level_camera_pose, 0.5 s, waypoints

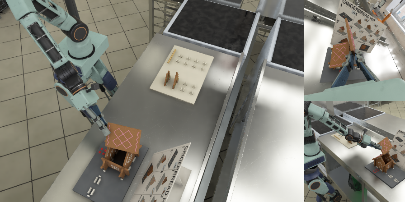R -185 859 459, 54 54 -64, -22 -64 -73, 7. Base. Camera 1092, 0 82 57, 100 0 0
R454715365554554436478436427007 B500500500

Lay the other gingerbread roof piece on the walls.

R445730356540553425470430435000
